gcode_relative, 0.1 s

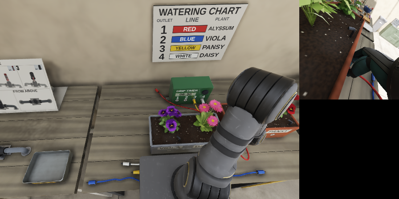R 247 -315 891, 24 8 -97, -11 -99 -11, 16, tips 11 24 105, 21 52 106, 5 54 105. Base. Head -3 53. Camera 13 154 1559, 60 -3 -80, -5 -100 0

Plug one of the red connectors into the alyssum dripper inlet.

G91 G1 X-1.6 Y-0.7 Z12.9 A0.0 B0.0 C0.0 S27.2
M100 (thumb) 0.1 1.0 0.4
M100 (index) -0.2 -0.9 -0.1
